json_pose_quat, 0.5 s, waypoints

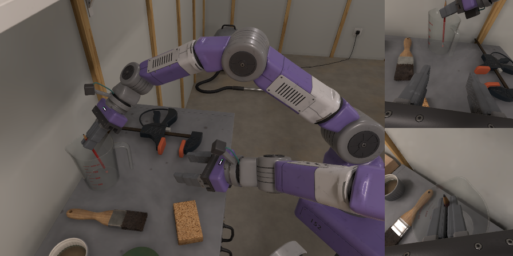R 548 -603 154, 77 0 -64, 0 -100 0, 6. L 377 -374 151, 44 -82 -37, -87 -49 6, 60. Camera 631 32 685, -43 -63 -65, -82 57 -2
{"right": {"position": [0.548, -0.603, 0.154], "rotation": [0.000, -0.906, 0.000, -0.423], "gripper": 0.006}, "left": {"position": [0.377, -0.374, 0.151], "rotation": [0.304, 0.725, -0.401, 0.470], "gripper": 0.060}}

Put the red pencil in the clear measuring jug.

{"right": {"position": [0.548, -0.602, 0.144], "rotation": [0.001, -0.906, 0.000, -0.423], "gripper": 0.000}}
